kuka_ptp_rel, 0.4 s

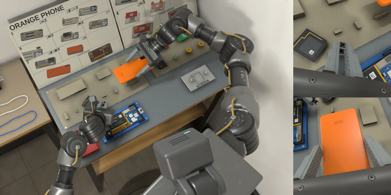R joints 55 57 -55 80 -66 24 -147, 560 -335 85, 17 74 -65, 97 -23 0, 76. L joints 37 3 -53 95 -42 -54 -124, 531 -136 47, 47 -60 -64, -79 -62 0, 11. Torso joints 784. Base. Camera 74 153 1217, 28 -34 -90, -70 -71 5

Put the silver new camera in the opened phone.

R: PTP_REL {A1 0.06, A2 0.03, A3 0.03, A4 0.07, A5 -0.06, A6 0.00, A7 0.08}
R: GRIP(65.8)
L: PTP_REL {A1 3.79, A2 -0.71, A3 0.64, A4 -5.19, A5 -10.74, A6 13.53, A7 -3.31}
L: GRIP(0.1)
SET_torso({t1 -0.8})
